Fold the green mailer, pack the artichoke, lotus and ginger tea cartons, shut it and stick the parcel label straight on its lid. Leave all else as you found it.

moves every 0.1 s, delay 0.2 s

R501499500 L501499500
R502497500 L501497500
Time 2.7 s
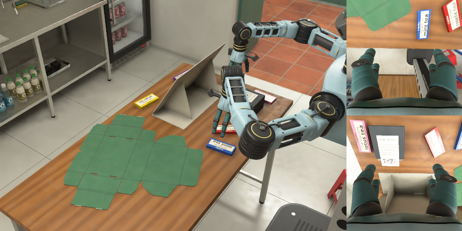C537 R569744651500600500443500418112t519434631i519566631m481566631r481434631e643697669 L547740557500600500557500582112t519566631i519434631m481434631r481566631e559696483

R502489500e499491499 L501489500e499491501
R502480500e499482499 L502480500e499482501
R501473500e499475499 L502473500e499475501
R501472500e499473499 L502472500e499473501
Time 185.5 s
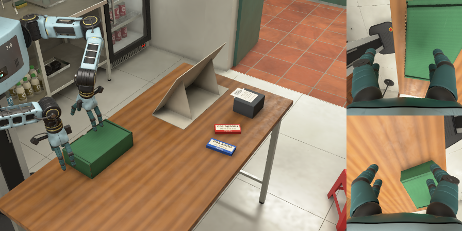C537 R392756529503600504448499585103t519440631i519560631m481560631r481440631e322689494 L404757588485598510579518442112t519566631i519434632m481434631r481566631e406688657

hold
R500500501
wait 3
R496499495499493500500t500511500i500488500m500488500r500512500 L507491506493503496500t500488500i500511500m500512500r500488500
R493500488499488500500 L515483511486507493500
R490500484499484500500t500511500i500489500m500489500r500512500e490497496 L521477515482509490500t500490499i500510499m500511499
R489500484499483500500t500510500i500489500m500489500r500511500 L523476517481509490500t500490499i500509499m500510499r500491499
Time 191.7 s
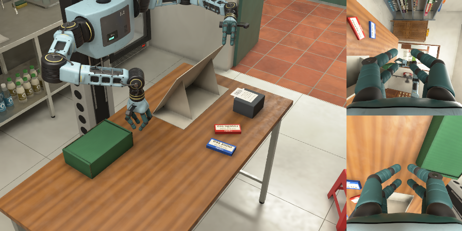C537 R464757580500600500407500537012t519486631i519514631m481514631r481486631e389689581 L562710675484520403498402480024t519520631i519480631m481480631r481520631e518697782

B513533492
B511527494
B509520495
B506514496
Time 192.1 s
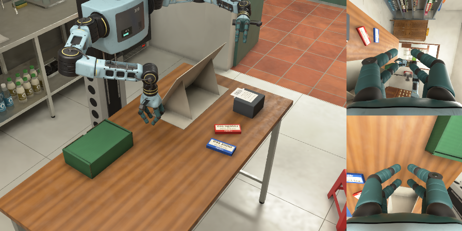C537 R475757588500600500408500539012t519486631i519514631m481514631r481486631e399689590 L576710680482520404497402480024t519520631i519480631m481480631r481520631e533697788

B503508498
hold
R498499500500500500500
hold
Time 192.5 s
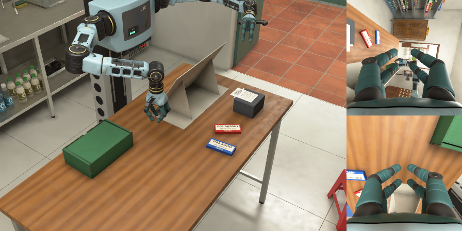C537 R479757590500600500408500540012t519486631i519514631m481514631r481486631e402689593 L581710681481521404497402480024t519520631i519480631m481480631r481520631e537697790

hold
hold
hold
hold
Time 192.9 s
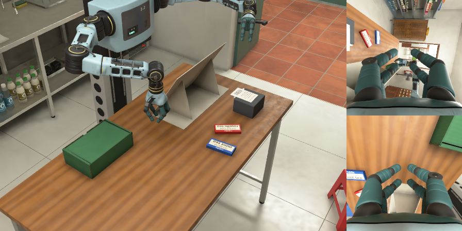C537 R478757590500600501408500540012t519486631i519514631m481514631r481486631e403689593 L580709681481521404497402480024t519520631i519480631m481480631r481520631e537697790

hold
hold
hold
L496523500
L493546500
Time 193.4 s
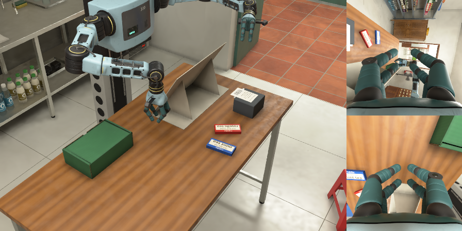C537 R478757590500600500408500540012t519486631i519514631m481514631r481486631e403689593 L580709681481521404497402480024t519520631i519480631m481480631r481520631e537697790

L490563500
L490567500500499500500
L490568501
L490566501
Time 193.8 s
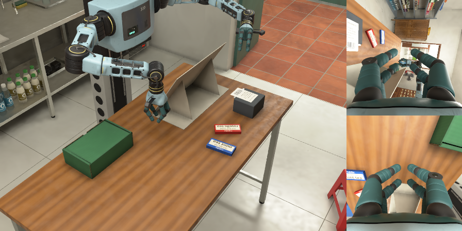C537 R478757590500600500408500540012t519486631i519514631m481514631r481486631e403689593 L578728681481520404497402480024t519520631i519480631m481480631r481520631e537703789

L491559500
L492548500
L494530500
hold
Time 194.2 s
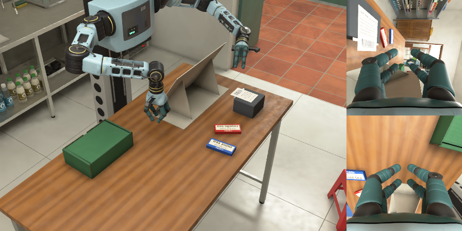C537 R478757590500600500408500540012t519486631i519514631m481514631r481486631e403689593 L575749681481520404497402480024t519520631i519480631m481480631r481520631e536711786

L498503501
Le502497498
hold
hold
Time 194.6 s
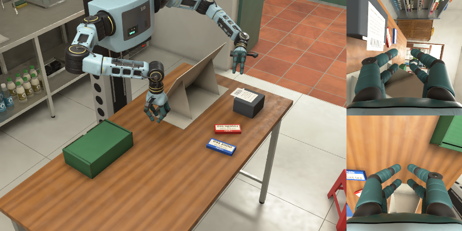C537 R478757590500600500408500540012t519486631i519514631m481514631r481486631e403689593 L574753681482520404497402480024t519520631i519480631m481480631r481520631e536712786

hold
L495522504
L490544507
L486559508
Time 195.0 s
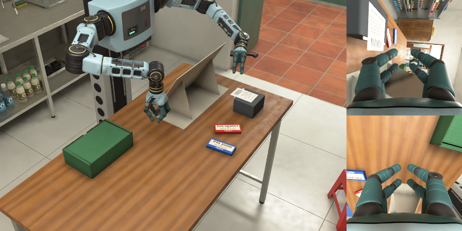C537 R478757590500600500408500540012t519486631i519514631m481514631r481486631e403689593 L574755681482521404497402480024t519520631i519480631m481480631r481520631e536712785

L486557506
L487544497
L490529488
L491514479
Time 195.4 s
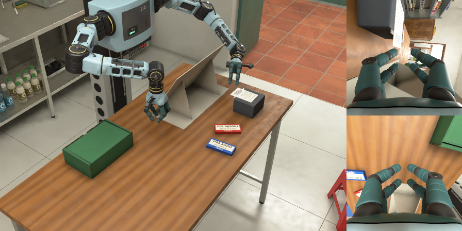C537 R479757590500600500408500540012t519486631i519514631m481514631r481486631e403689593 L570774683482520404497402480024t519520631i519480631m481480631r481520631e534722781

L493505474
L494501472
L494499475
L496499483
